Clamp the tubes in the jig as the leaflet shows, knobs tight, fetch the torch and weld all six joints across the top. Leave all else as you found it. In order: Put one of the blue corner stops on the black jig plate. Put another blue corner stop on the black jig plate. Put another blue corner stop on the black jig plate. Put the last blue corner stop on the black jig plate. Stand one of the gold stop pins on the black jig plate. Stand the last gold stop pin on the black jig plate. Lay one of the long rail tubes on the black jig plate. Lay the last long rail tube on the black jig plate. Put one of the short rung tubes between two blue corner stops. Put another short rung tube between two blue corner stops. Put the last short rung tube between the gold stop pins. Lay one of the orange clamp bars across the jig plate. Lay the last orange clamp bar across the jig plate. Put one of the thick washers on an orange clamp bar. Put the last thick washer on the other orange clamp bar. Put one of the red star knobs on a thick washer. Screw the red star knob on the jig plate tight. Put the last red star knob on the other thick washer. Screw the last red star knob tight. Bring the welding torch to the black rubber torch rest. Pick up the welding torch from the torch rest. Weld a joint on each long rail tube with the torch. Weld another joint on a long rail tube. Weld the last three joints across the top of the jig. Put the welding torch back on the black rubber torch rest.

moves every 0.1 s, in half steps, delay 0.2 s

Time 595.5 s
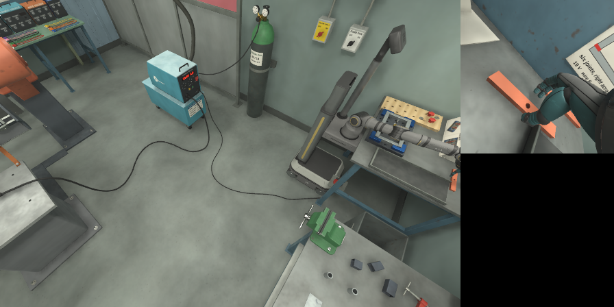C556 R850781392504600497580495440046t513510605i517569606m503569605e767748458

Rt500506499i500495499m500497499
Rt501519496i500487498m500493499
Rt500503500i500498500m500499500
Rt500496501i500502501
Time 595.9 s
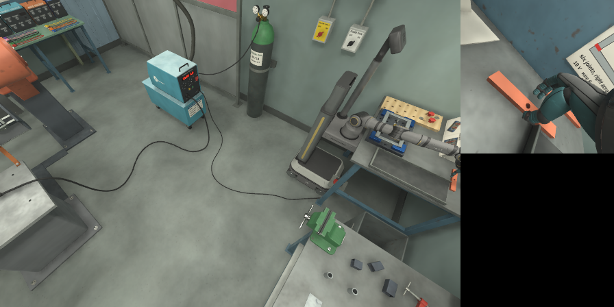C556 R850781392504600497580495440032t513519604i517562605m503564605e767749458

hold
hold
hold
hold
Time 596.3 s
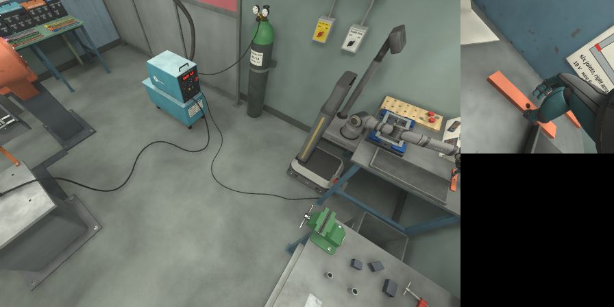C556 R850781392504600497580495440035t513516605i517563606m503564605e767749458

R498510499t500506500i500494500m500495500
R498522499
R496530498i500494500
R499528497t500505500i500494500m500495500
R499520497t500505500i500494500m500495500
Rt500500499
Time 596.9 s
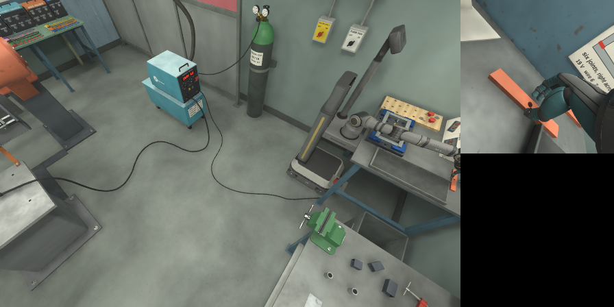C556 R850784392504600497580495440026t513520605i517558606m503559605e766749457

Rt500500499i500499499m500495500
Rt500508498i500493498m500499499
Rt501521494i500486495m500495498
R500500500t503532488i499479492m501492496
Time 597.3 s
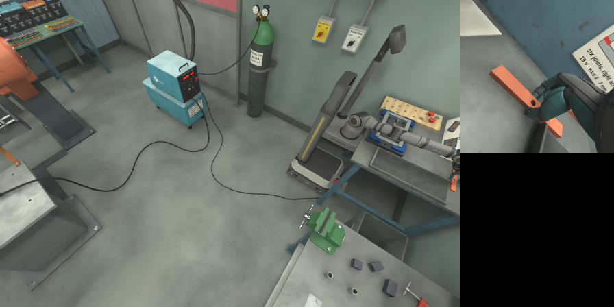C556 R850786392504600497580494440022t513520604i518555606m503555606e765749457

R500486500t503533486i499478491m501490496
R500468500
R500442500500500500500m500490496
R498416504t505532486
R492394523500492500500t507532486
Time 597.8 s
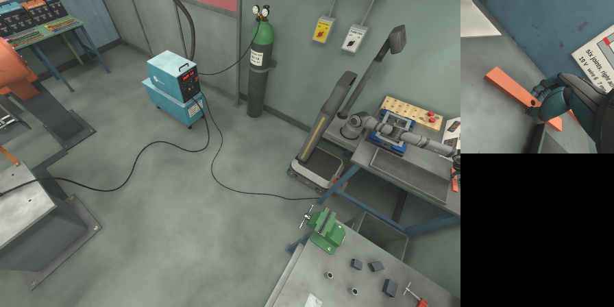C556 R850784391504600497580495440019t511523604i523552605m505556605e766749457

R484384546500484500500
R472406571500474500500t509533485e423428494
R465440588500466500500
R460474603500460500500
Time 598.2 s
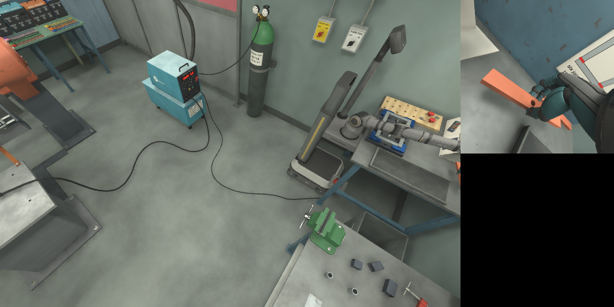C556 R848767397504600497584495445019t510522605i524551605m504556605e766743460

R455488624500454500500
R447496642502446501500t509533485i493480491m500488495
R443498658502442501500e380462507
R439500665502438501500
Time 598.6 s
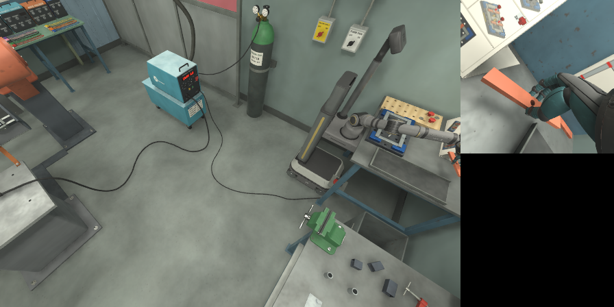C556 R842764414505600497594494466019t512522605i523552605m504556605e747732459

R440498668502436501500
R439496670502436501500t505533485i496478490m500492496
R440496668502436501500
R438498667502436501500e434516500
